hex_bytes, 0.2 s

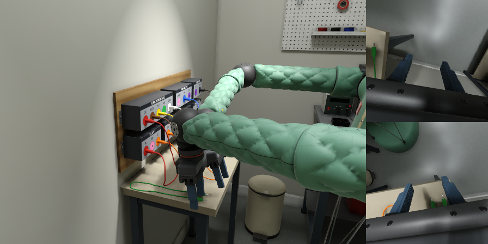R 140 458 805, 32 94 -11, -35 1 -94, 58. L 44 420 638, 14 99 -5, -31 0 -95, 58. Base. Camera 1321, 0 30 95, 100 -1 0

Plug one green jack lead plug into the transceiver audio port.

5B77E3839814A107BF7277317F48D17EA88084E727800800800
